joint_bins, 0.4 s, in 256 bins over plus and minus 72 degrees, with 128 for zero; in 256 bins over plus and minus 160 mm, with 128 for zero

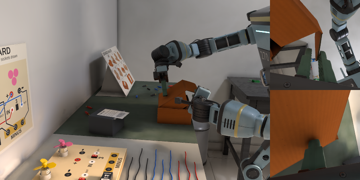R joints 91 11 -74 62 96 -74 45, 560 27 895, -15 53 -84, 7 85 52, 0. L joints 37 39 -33 99 -48 58 -19, 425 101 921, 2 -100 1, -34 1 94, 15. Torso joints 449. Base. Camera 555 1207 1232, 12 -96 -26, -99 -13 1

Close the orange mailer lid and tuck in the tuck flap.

128 128 128 128 128 128 128 0 141 134 127 132 115 142 156 0 128 128 128 128
